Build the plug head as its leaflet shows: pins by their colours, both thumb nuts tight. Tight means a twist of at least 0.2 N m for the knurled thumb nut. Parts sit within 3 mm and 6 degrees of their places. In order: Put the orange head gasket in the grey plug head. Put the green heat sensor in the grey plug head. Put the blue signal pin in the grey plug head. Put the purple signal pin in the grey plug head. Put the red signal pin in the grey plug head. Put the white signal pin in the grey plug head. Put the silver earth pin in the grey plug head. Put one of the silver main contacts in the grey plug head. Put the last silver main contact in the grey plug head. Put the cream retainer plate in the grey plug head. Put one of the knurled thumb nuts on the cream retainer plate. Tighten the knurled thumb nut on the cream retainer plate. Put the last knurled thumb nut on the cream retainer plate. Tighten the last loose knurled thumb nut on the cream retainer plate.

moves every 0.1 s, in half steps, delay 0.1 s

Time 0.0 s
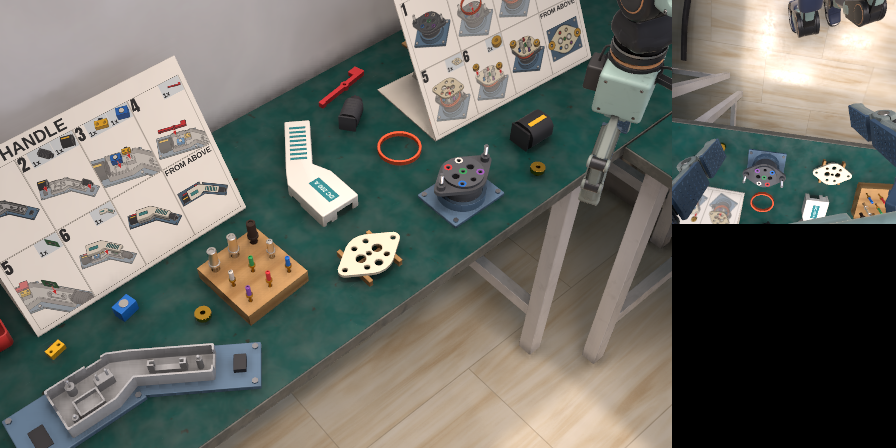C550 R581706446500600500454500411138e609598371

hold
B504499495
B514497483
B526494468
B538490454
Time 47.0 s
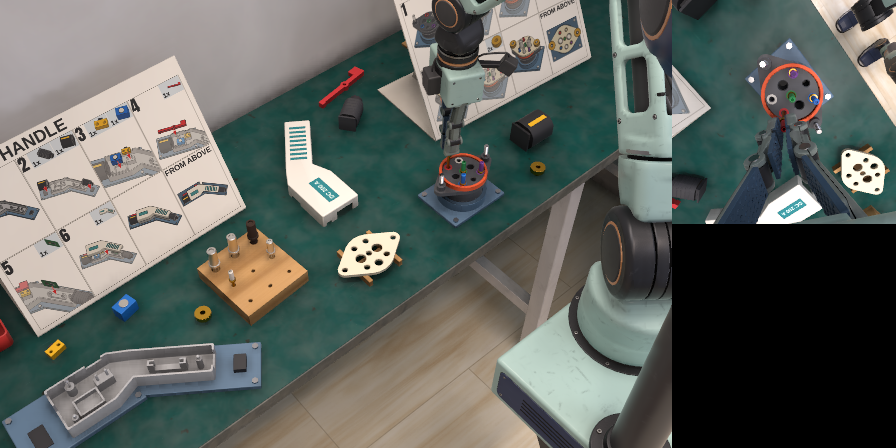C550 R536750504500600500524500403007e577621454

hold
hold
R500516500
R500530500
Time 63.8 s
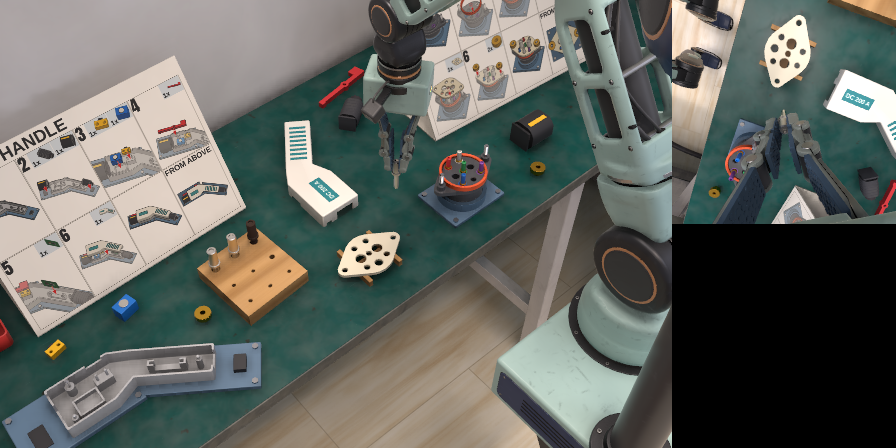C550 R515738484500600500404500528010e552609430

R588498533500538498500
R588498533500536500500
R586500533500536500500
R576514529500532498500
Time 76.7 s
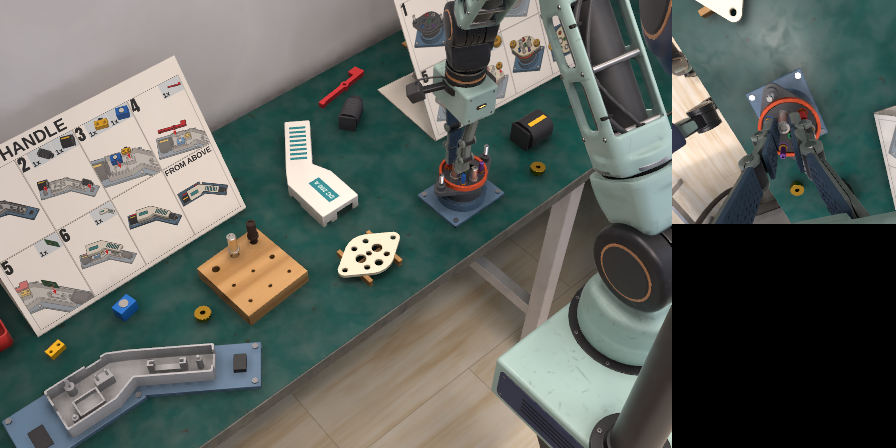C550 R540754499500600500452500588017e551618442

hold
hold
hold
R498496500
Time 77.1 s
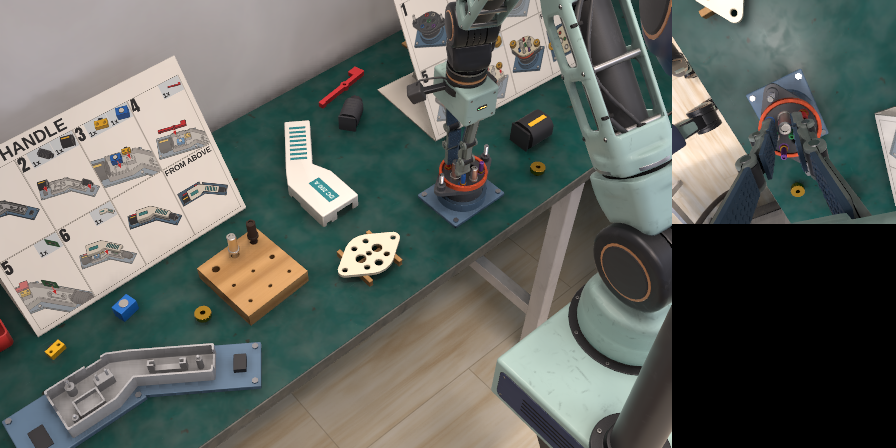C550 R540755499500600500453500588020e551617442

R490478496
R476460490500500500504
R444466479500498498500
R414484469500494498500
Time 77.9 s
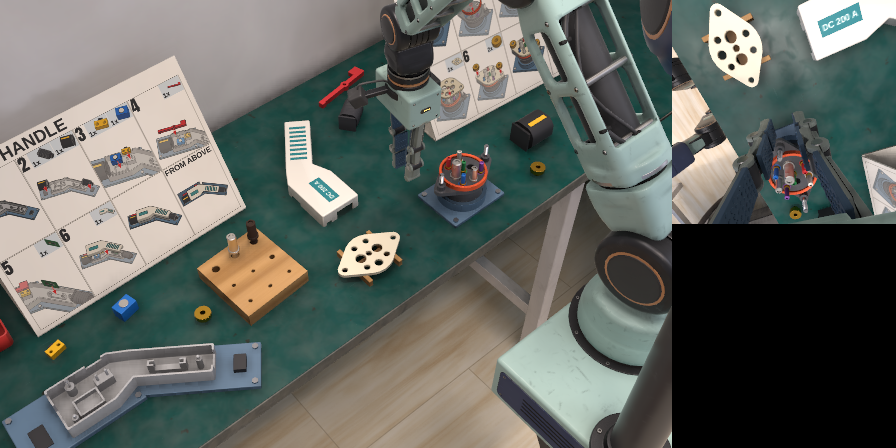C550 R514748489501600500448500586024e542616433

R398502465500494502500
R398500465500494502500
R396500465500494502500
R396500465500494500505
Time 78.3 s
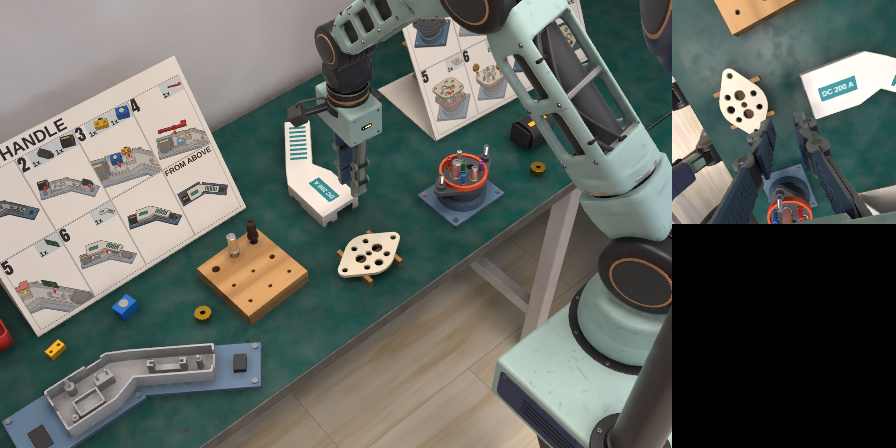C550 R491748482500600500445500583024e532619429

R396500467500494500500
R400502469500494502500
R402502469500494502500
R400502465500494502500
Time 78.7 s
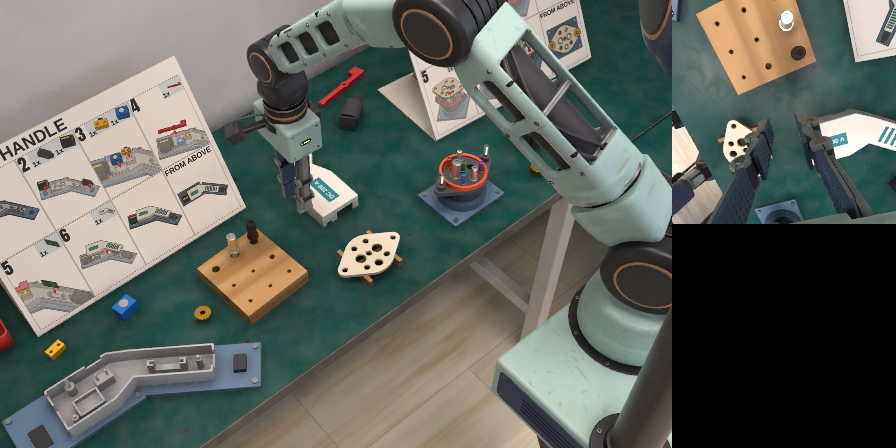C550 R469748474501600500441501581029e522626425

R398506461500494502500
R402514463500494502500
R428526473500496502503
R456534485
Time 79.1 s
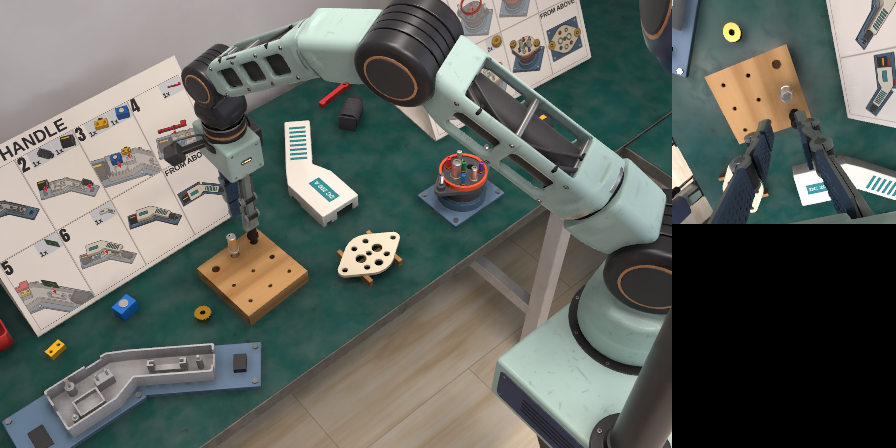C550 R450750467501600500438501578029e511637422

R480524494500500502496
hold
hold
hold
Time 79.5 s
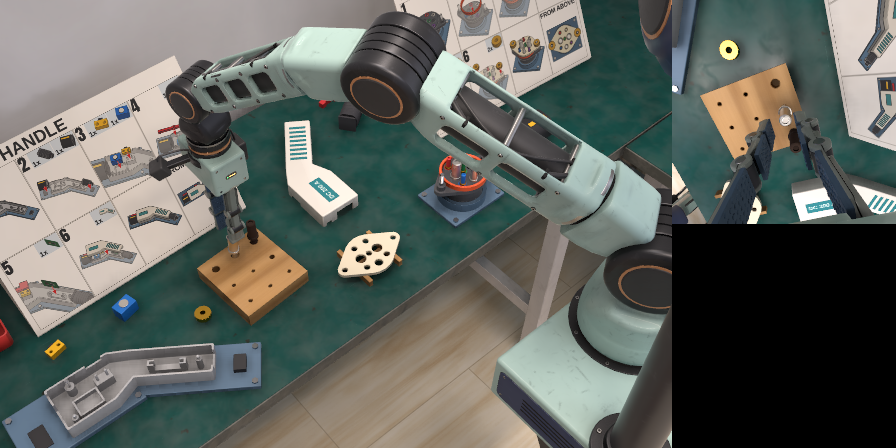C550 R444755465500600500437501578027e508643422

hold
hold
R498520500
R498536500
R498528500
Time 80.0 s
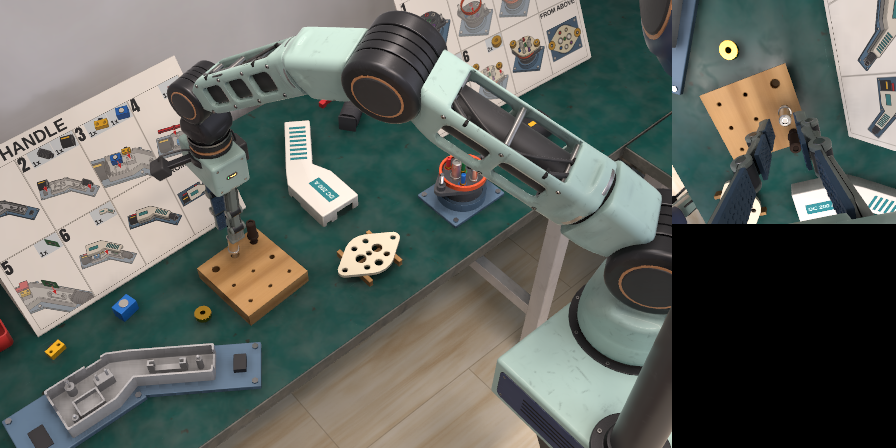C550 R443756465500600500437500578028e507643422

hold
R500500500
hold
hold
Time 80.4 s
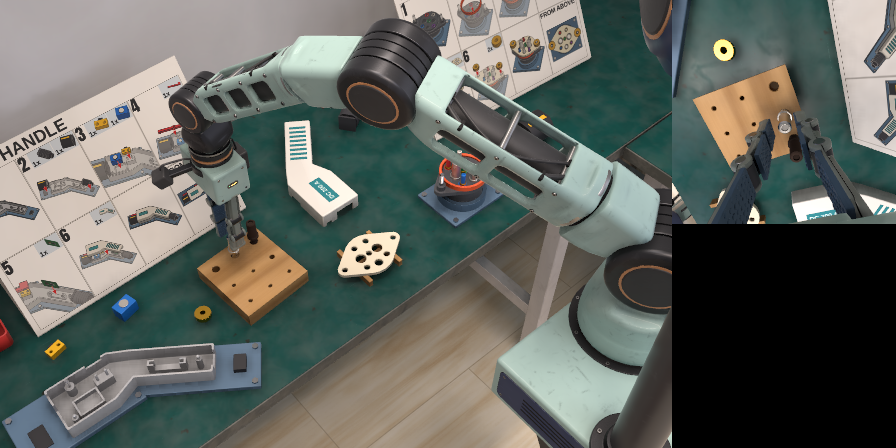C550 R443759465500600500437500578028e506645423

hold
R500500500500500500482
hold
hold
hold
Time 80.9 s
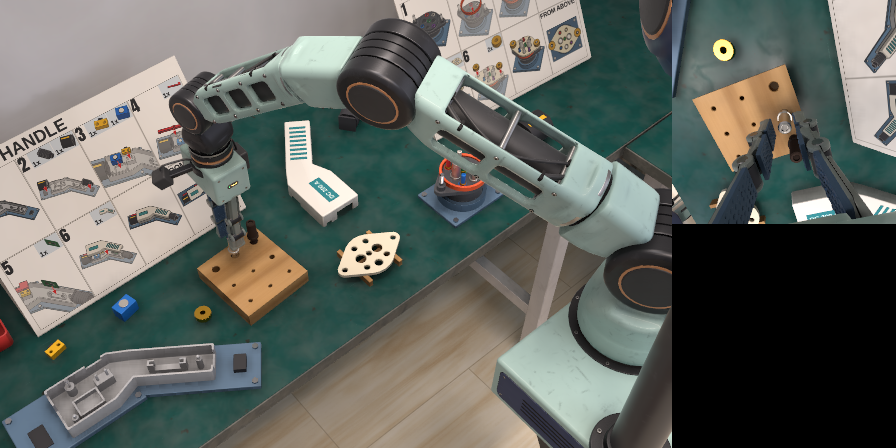C550 R443760465500600500437500578021e506645423

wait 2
R500500500500500500494
hold
R500488500
R500468500
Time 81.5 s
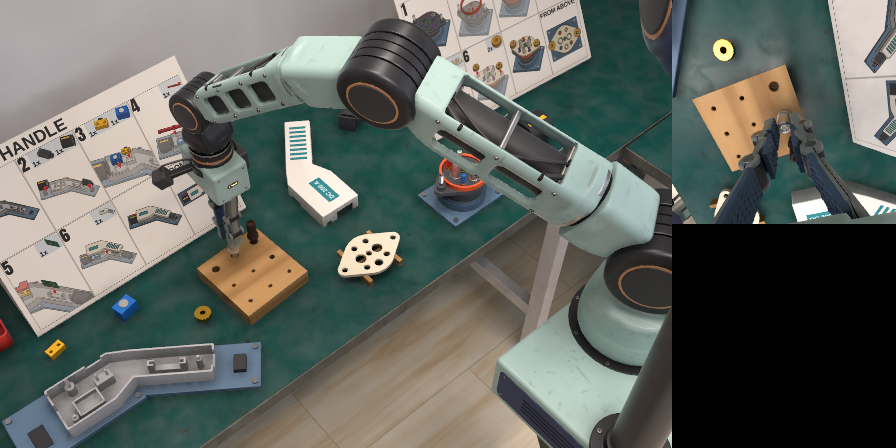C550 R443760465500600500437500578015e506645423

R500438500
R502412502
R518404508500498500500
R542410517
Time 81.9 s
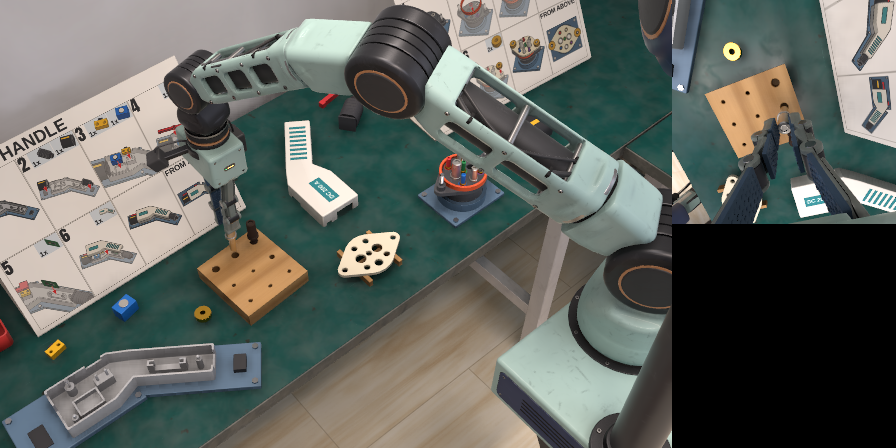C550 R443747465500600500437500578015e510639421

R570432527500496498500
R590462535500494498500
R598486539500494498500
R603496541
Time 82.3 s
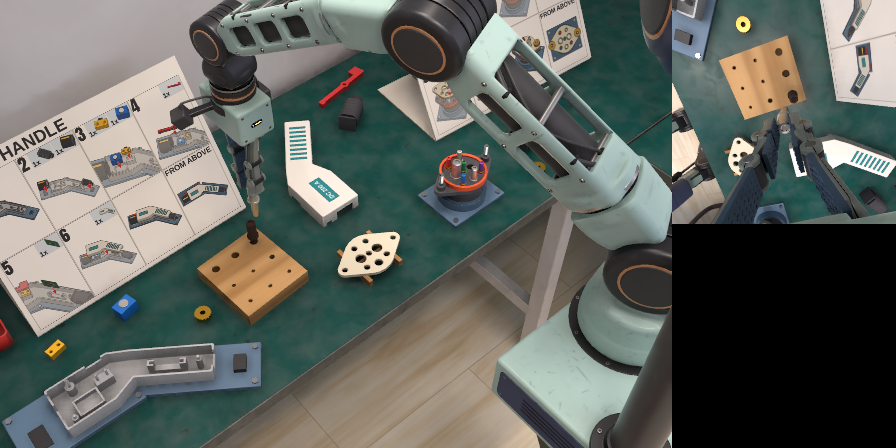C550 R457733471500600500435500576015e520626421

R602500539500496498500
R602500539500494500500
R602498539500494500500
R604498539498494498500
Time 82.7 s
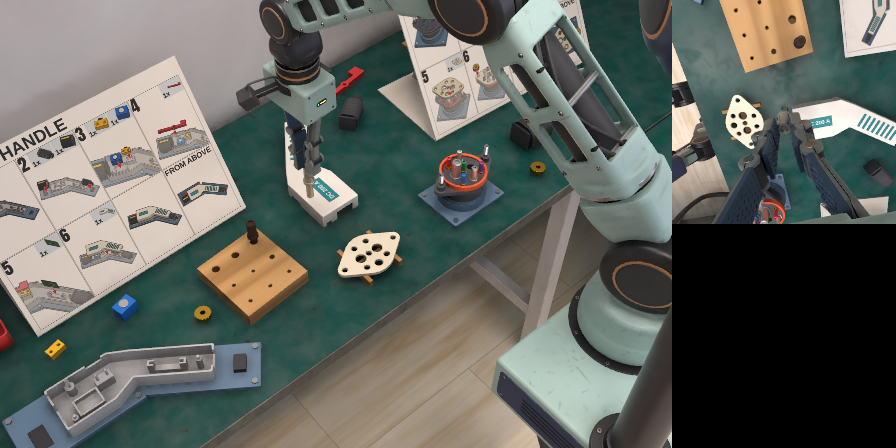C550 R477733478500600500432500574015e531617423

R604498539498494498500
R600500539500494498500
R600502539
R600502539500496498500
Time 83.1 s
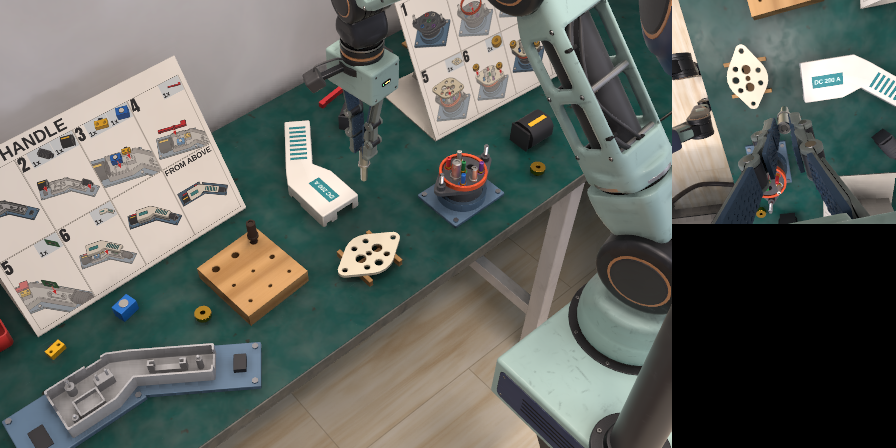C550 R502733488500600500429500570015e542613427

R598500539500494500500
R599498541500494500500
R598496539500494498500
R600498539500494498500
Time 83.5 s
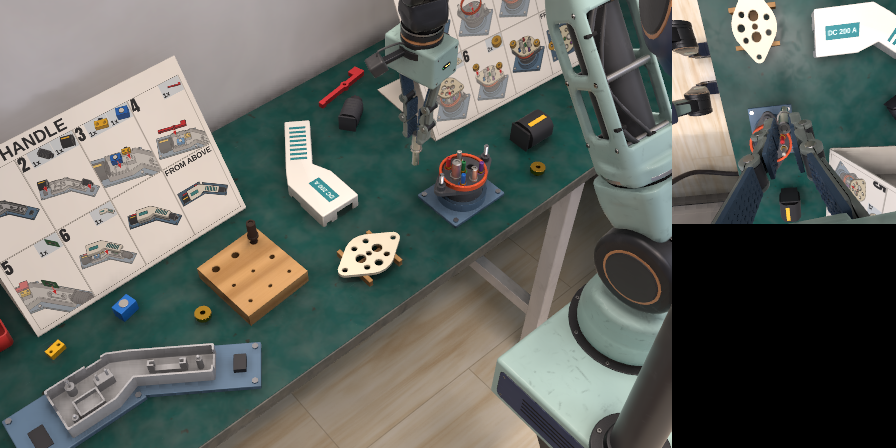C550 R524733496499600500426500567015e550610430

R592510535
R574528527500496500500
R548542517
R522548506
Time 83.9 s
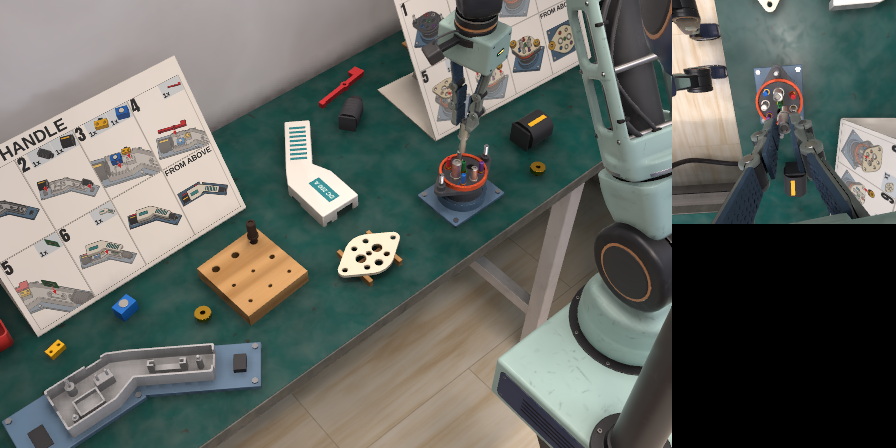C550 R542734503500600499424500565015e557611436

R506538500
R500518498
hold
R498498500
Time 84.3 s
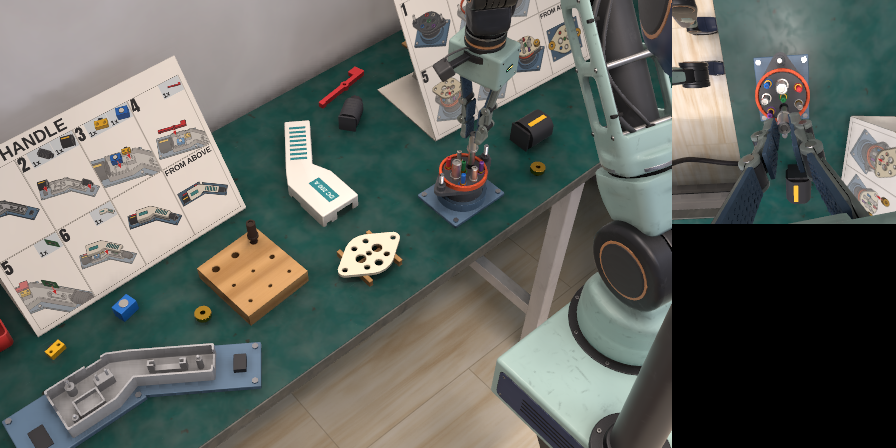C550 R547743505500600499423501564015e556614440

hold
hold
hold
R500502500
R500504498
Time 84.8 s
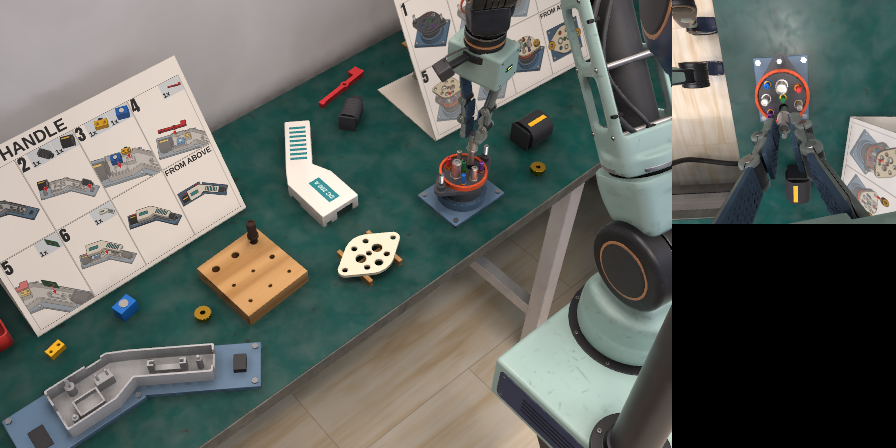C550 R546743505500600499423500564015e556614440

R500506498
R500506498
R500508500
R502508500
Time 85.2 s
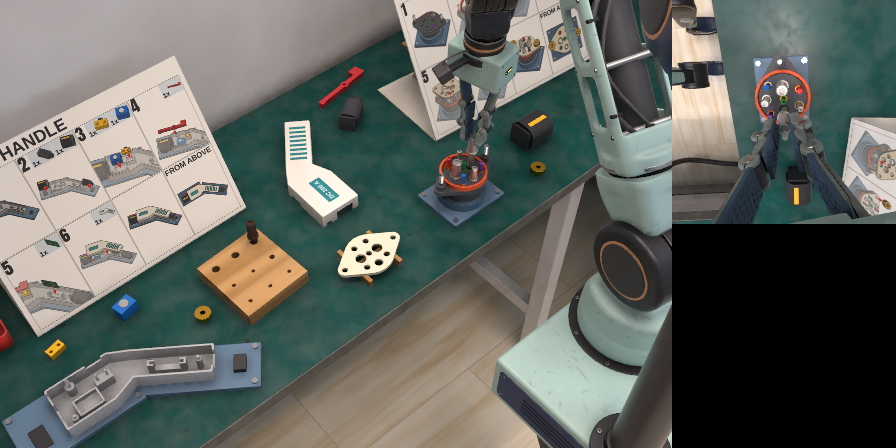C550 R546744504500600499423500564015e556614441

R502508500
R500508500
hold
hold
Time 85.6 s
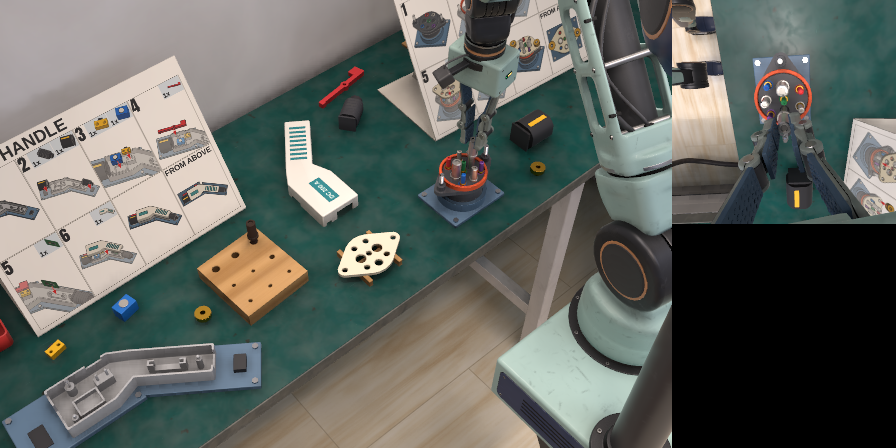C550 R547746504500600499423500564015e556615442

hold
R500514498
R500530498
R500536500
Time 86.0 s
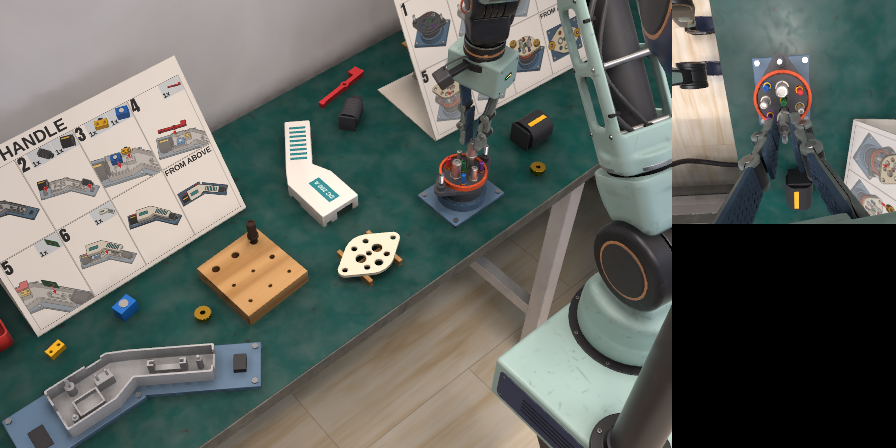C550 R547748504500600499423500564015e555616442

R500532500
R500518500
R500504500502500500515
R500504500500500500505
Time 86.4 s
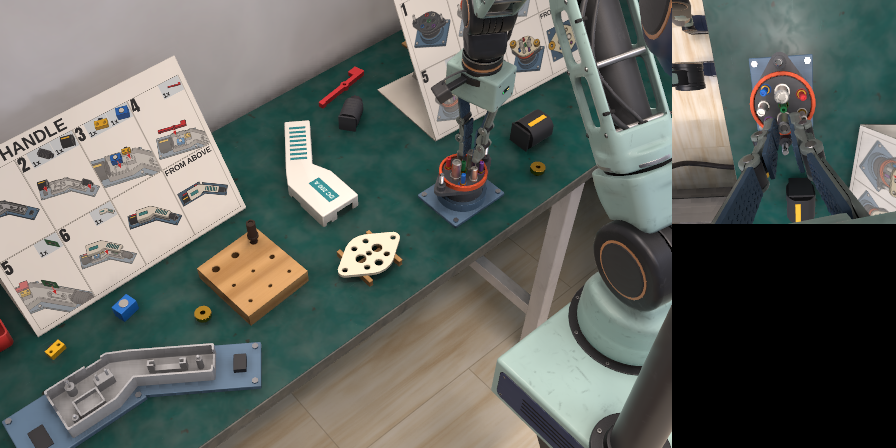C550 R547754504500600499423500564015e554619446

R500504500500500500500
hold
R498496498500500500505
R490478492e508486484
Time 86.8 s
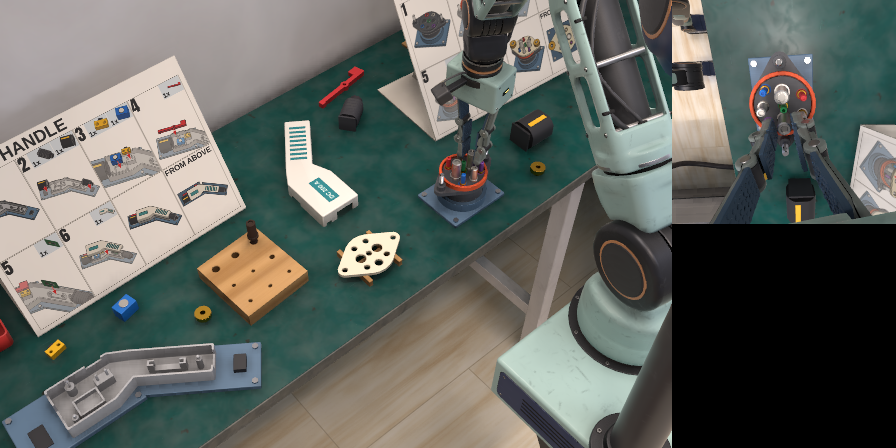C550 R547754504500600500423500564020e554619446

R478460482500502500520
R453466459500506500500
R429486439500508500524
R419500431500510500500
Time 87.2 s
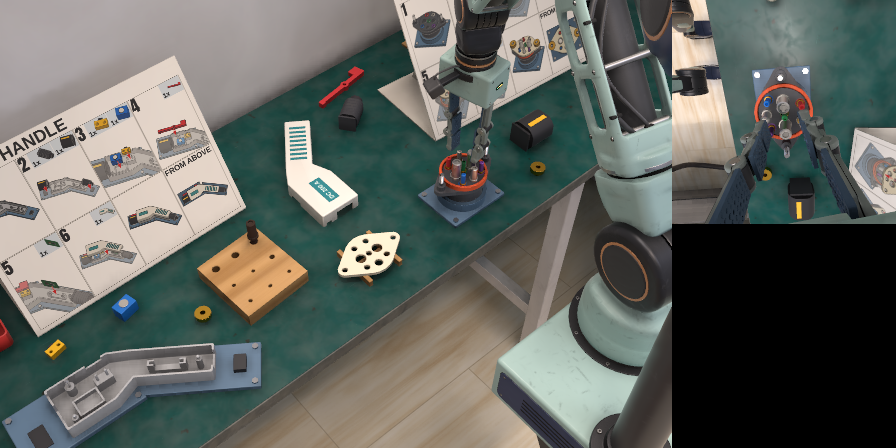C550 R541748500500600500425500566041e554615440

R419504431500510500525
R417504431500510500500
R417504431498510500526
R417508429498510500500
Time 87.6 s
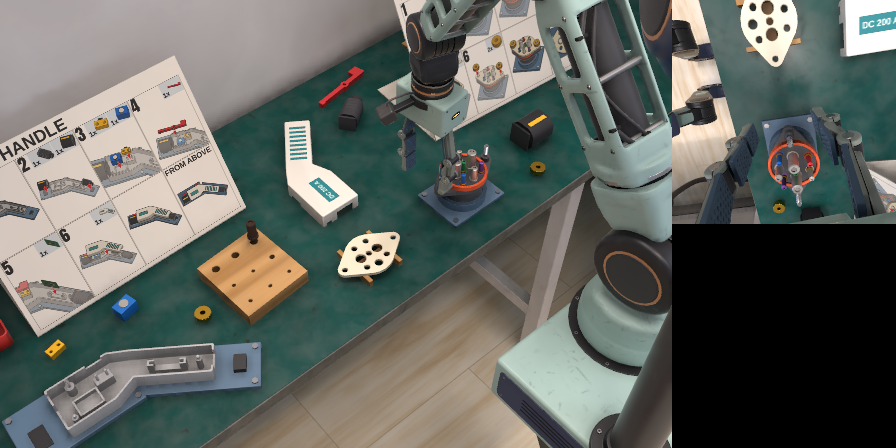C550 R523749485500600501430500571072e546612430

R419516433500508500523
R423536439500508500500
R433558449498508502500
R460564468
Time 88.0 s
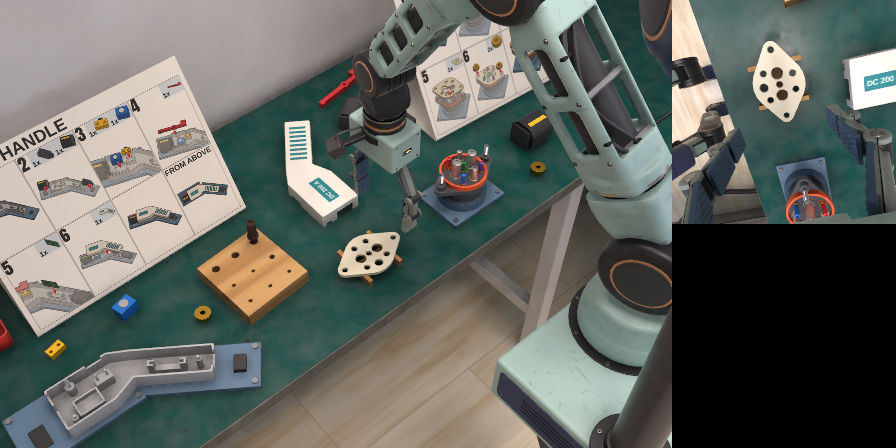C550 R506753470501600500435500576101e536614423

R484556486
R496532498
hold
hold
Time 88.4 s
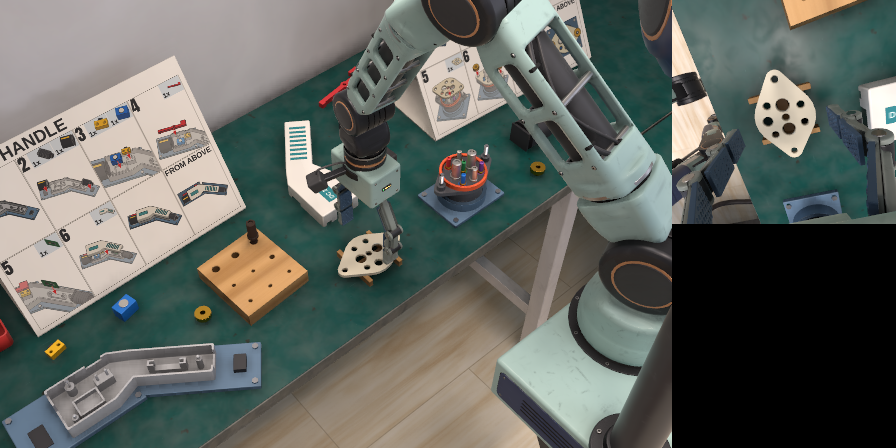C550 R500764465501600499436501577100e529621426

hold
R502522500
R504542502
R504550502
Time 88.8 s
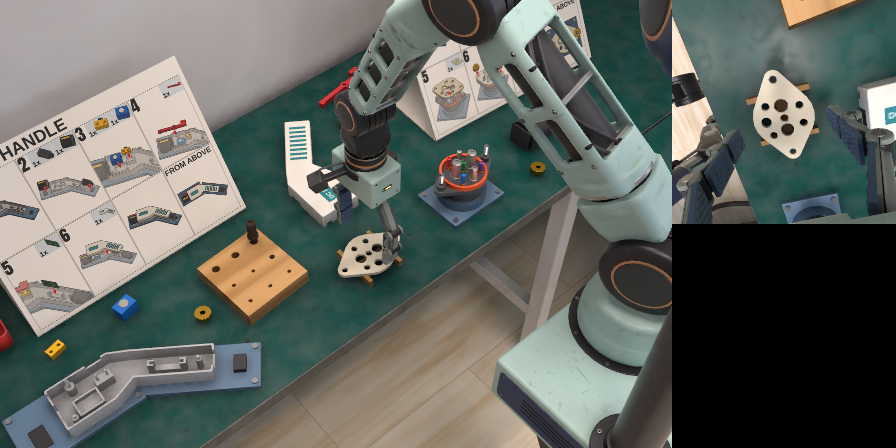C550 R500766466500600499436500577100e528622427

R502542502502500500500
R500526500
hold
R500500500
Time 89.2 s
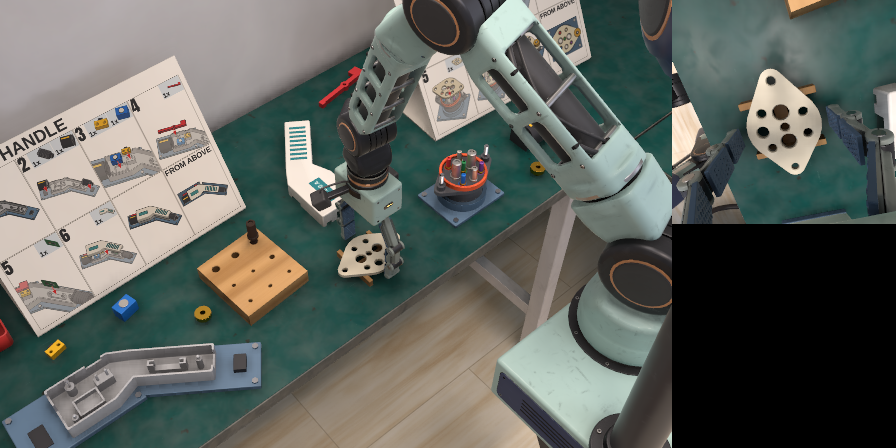C550 R501775466500600500436500577100e525627431

hold
R502500500500500500478
hold
R502500502
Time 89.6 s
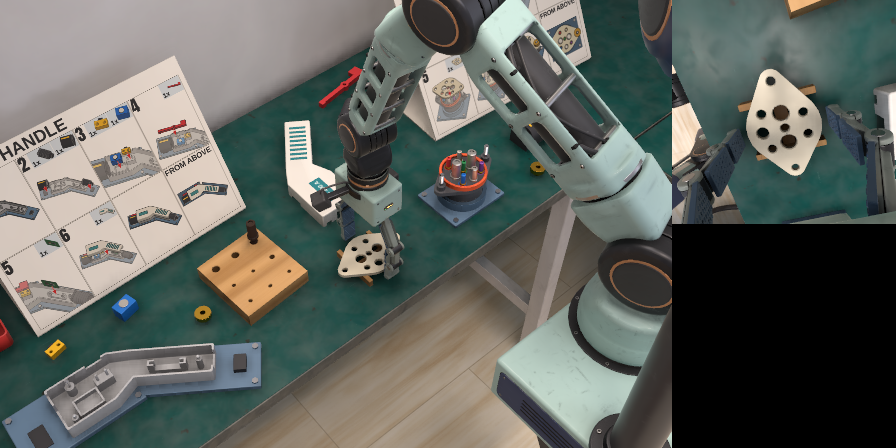C550 R501775466500600500436500577097e525627431

hold
R500500500
hold
R500500500500500500493
hold
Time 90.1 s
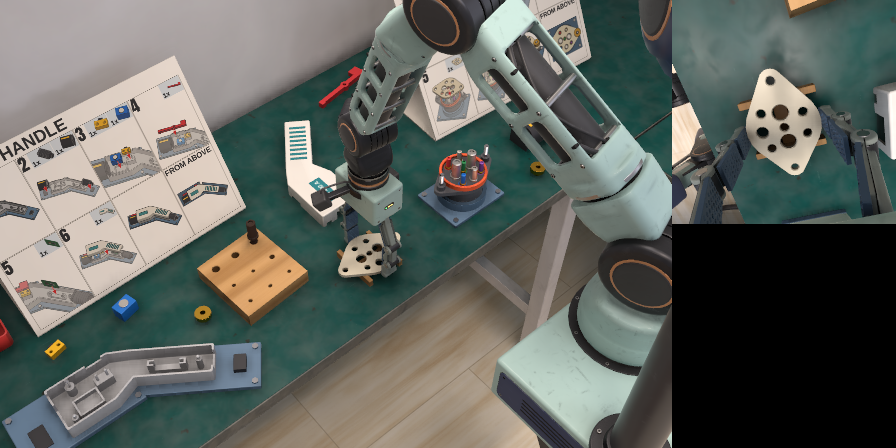C550 R501775466500600500436500577084e525627431

hold
hold
R500496500
R500480498
R500458498
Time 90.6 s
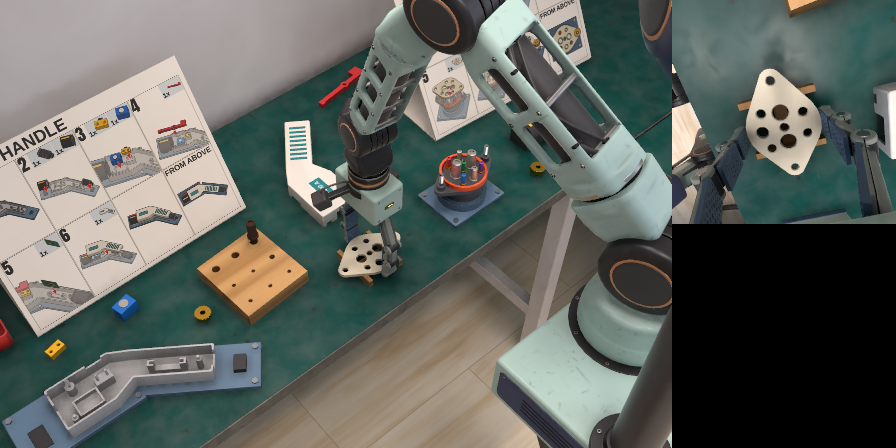C550 R501775466500600500436500577084e525627431

R500434498
R506418504
R522418518
R540426536
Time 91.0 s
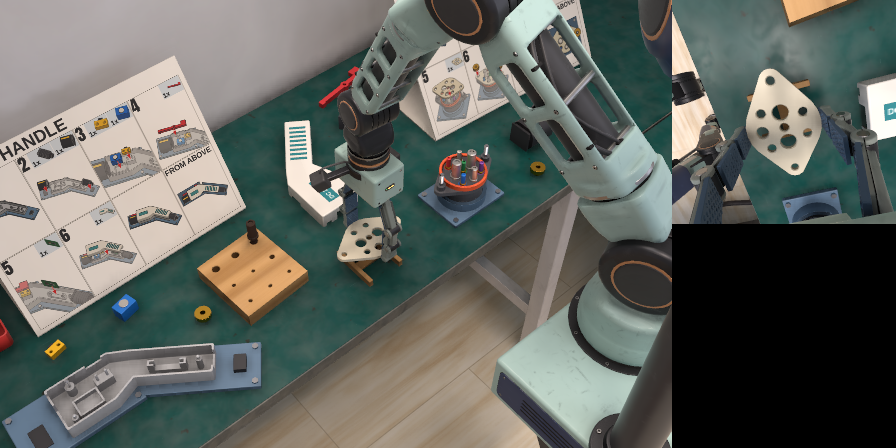C550 R501764466500600500436499577084e531619425

R559448549
R571468557
R575484563
R573492567
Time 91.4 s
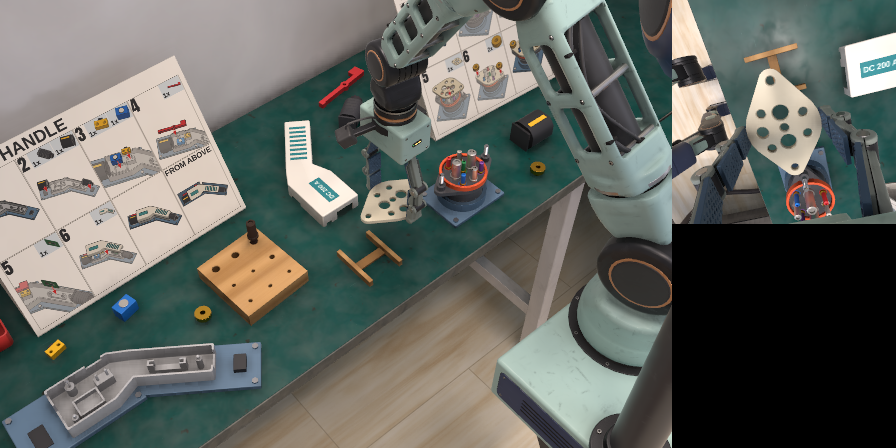C550 R513749476500600500436500577084e541612425

R575500567500502498500
R577504567
R577502565
R571500557
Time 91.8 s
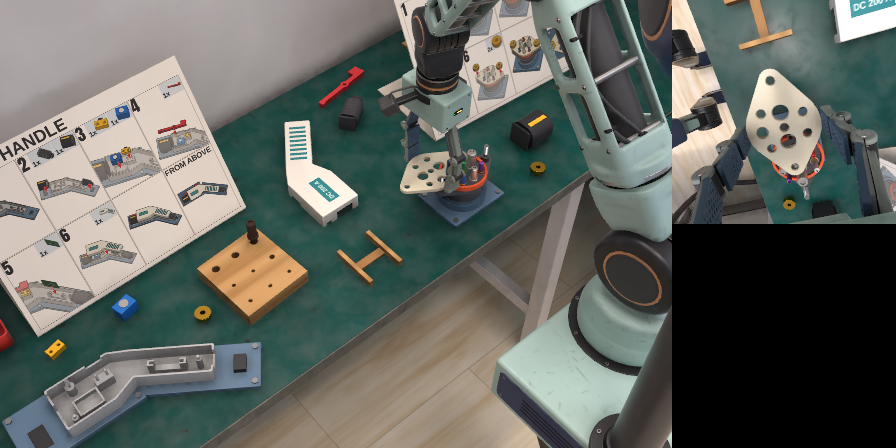C550 R530749491500600500437501578084e547614433

R557508545
R540516532
R520512518
hold
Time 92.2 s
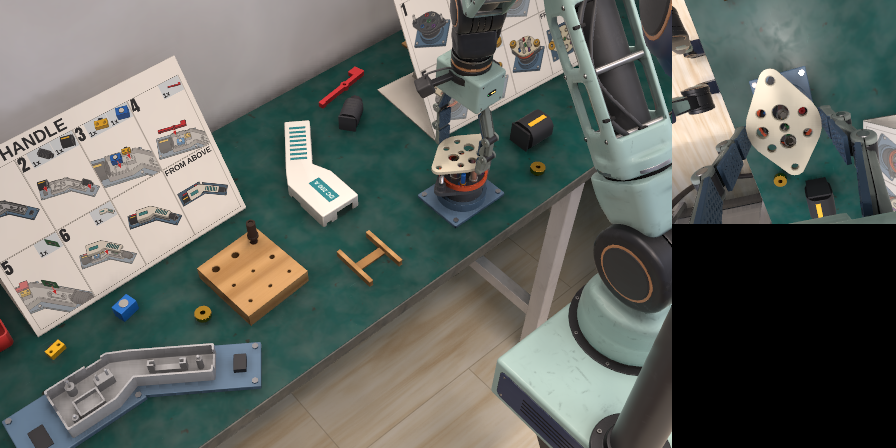C550 R542750501500600499437501578084e552616441

hold
R500500498
hold
R500502500
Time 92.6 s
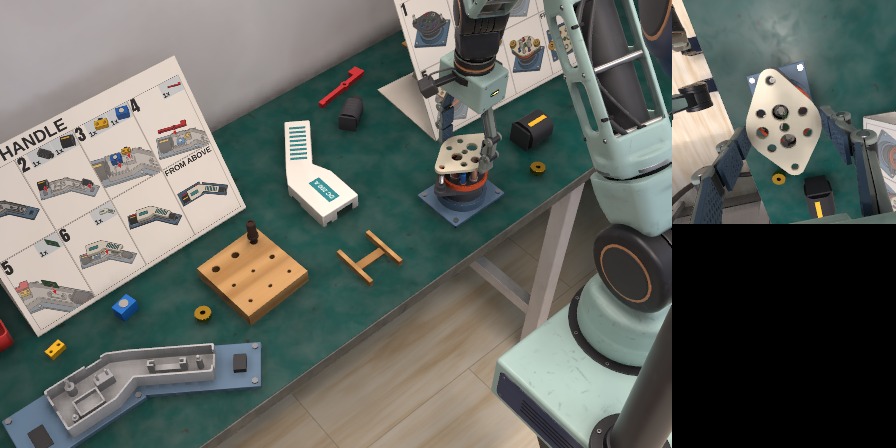C550 R543751501501600500437500578084e552617441

R502504502
R502506502
R502508502
R500510500
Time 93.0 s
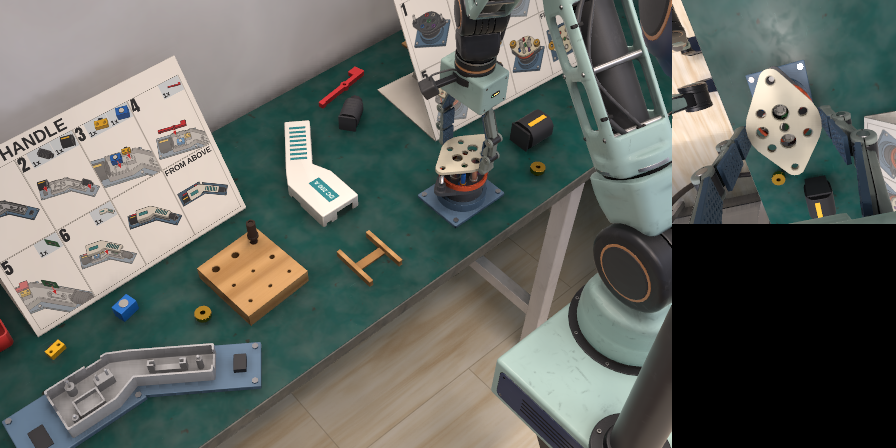C550 R544752502500600500437500578084e552617442

R500512500
R500512500
R500512500
R500510500
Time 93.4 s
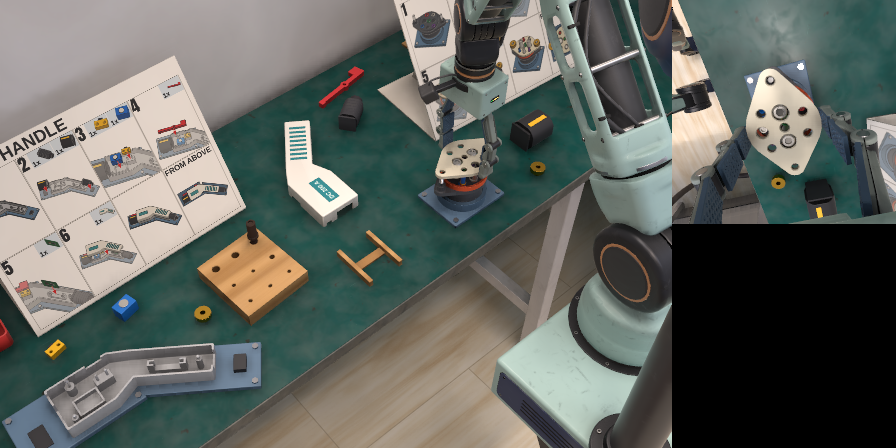C550 R544754502501600500437500578084e551618443

R500510500
R500510500
R500512500
R500512498
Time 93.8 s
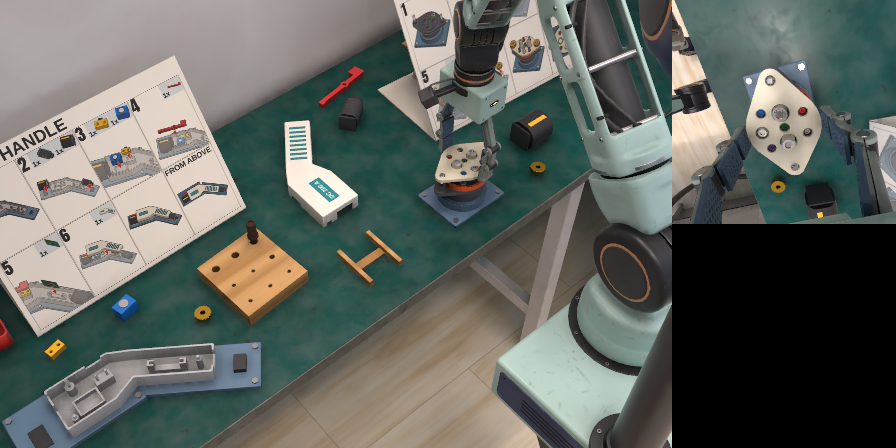C550 R544757502501600500437500578084e551620445

R500510498
R500508500
R500510500
R500512500
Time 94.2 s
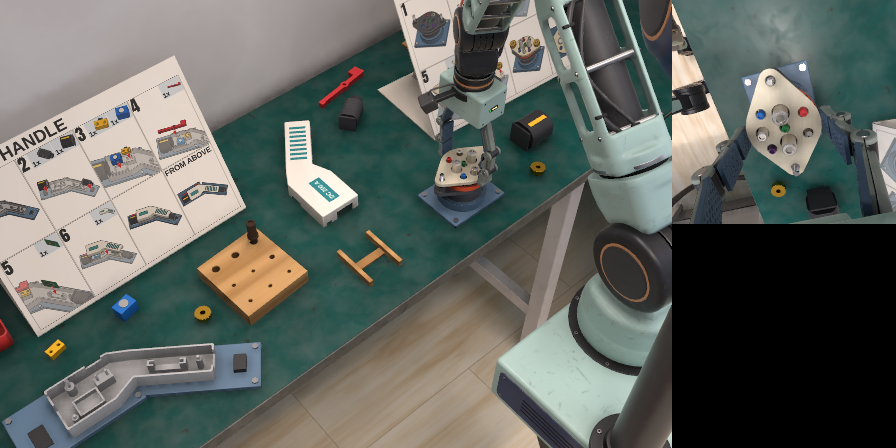C550 R544759502500600500437500578084e550621446

R500510500
R500506500
R500500500
hold
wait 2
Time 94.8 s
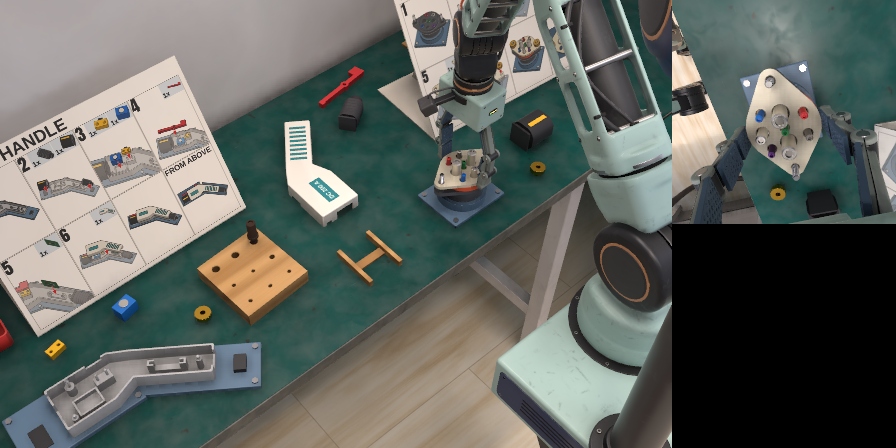C550 R543761502500600500437500578084e550622447

hold
hold
R502500500500500500514
R502498500500500500511
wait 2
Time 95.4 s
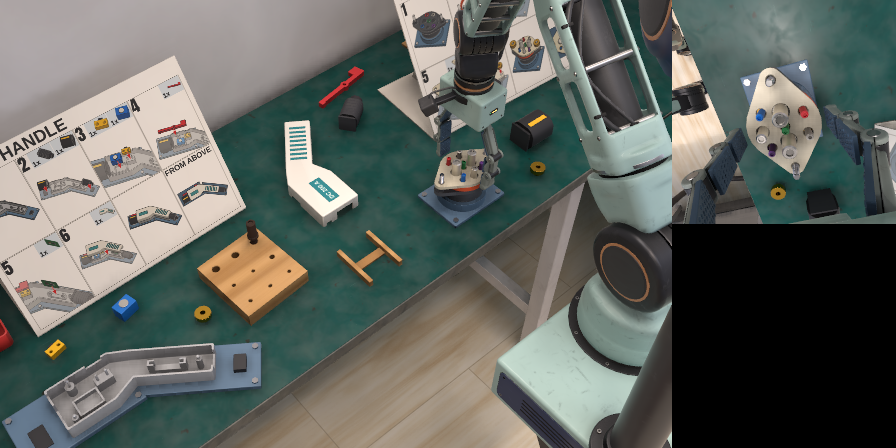C550 R544760502500600500437500578095e550621447

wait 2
R500492500
R500466500
R502446500500498500495
R510448502500492500500
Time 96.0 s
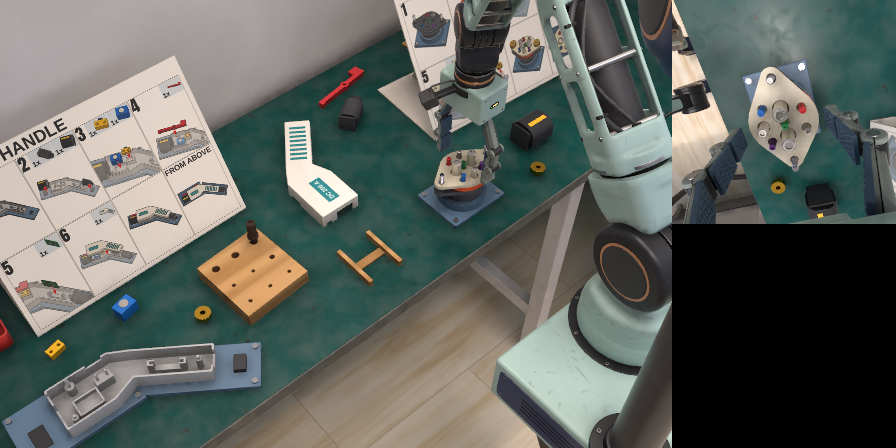C550 R544755502500600500437500577095e551620445

R526460510500486500485
R552478519498476500500
R572492525498468500483
R578502527500464500500
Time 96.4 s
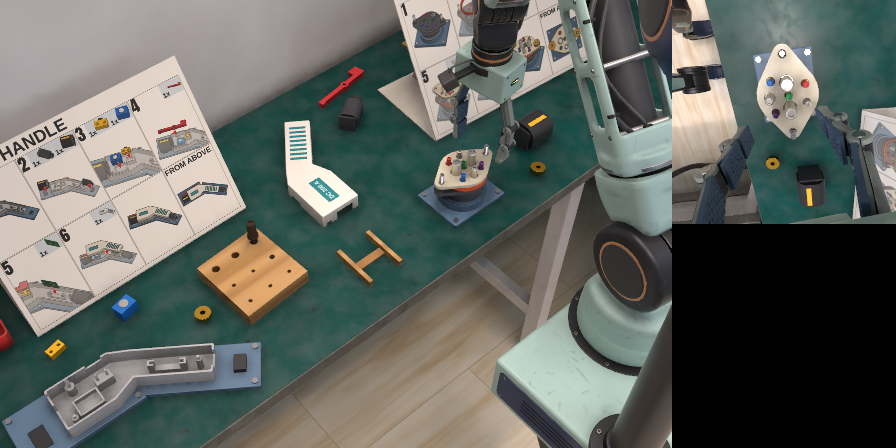C550 R550748504500600500429500570079e556615442

R574504525500464500482
R576504525500464500500
R574504525500464500482
R562506521500466500500
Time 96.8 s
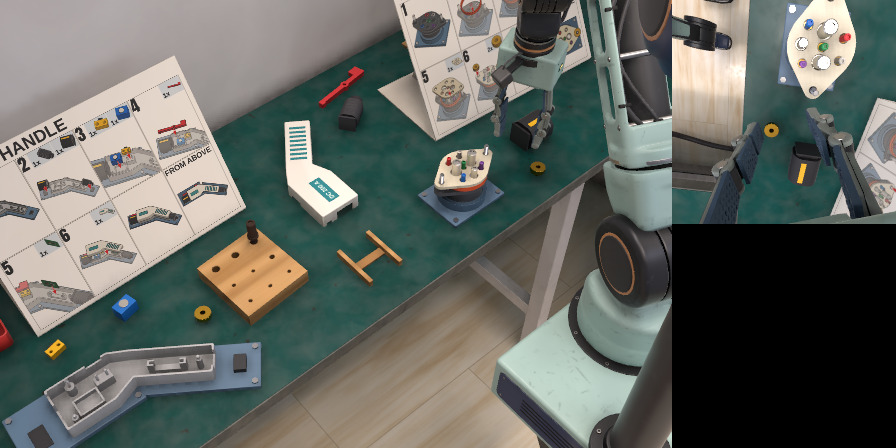C550 R569749510500600500410500545054e566616447

R550516517500470500492
R538540514500482500500
R528560510502492500500
R514564506
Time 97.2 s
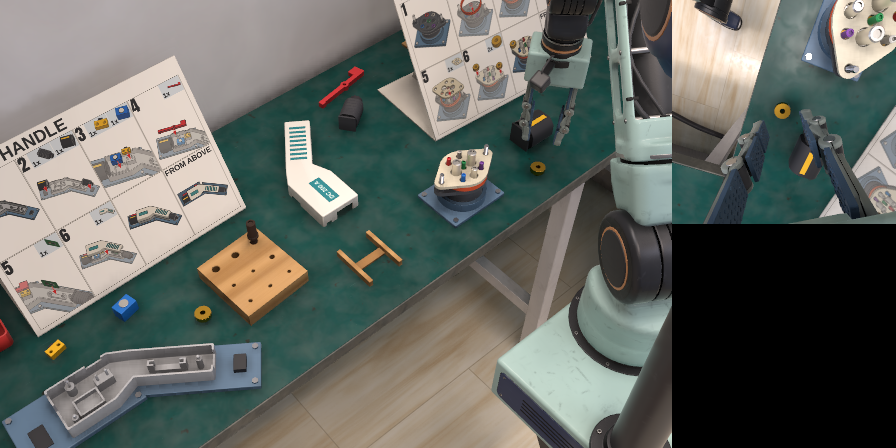C550 R579755514500600499404500527042e574620453

R504550502
R500528500
hold
hold
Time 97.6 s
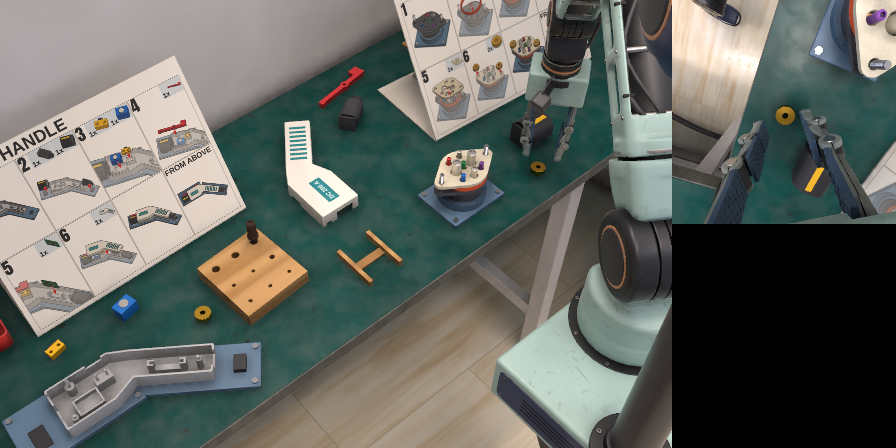C550 R580764514500600500404500527042e575626458

hold
R500522504
R498544506
R498554504
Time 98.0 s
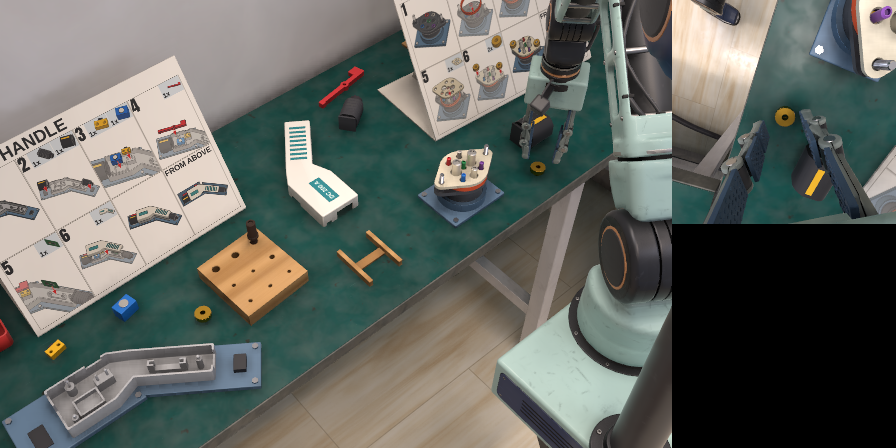C550 R580767515500600500404500527042e575627460

R498548502
R498528500500500500500
hold
R500500500
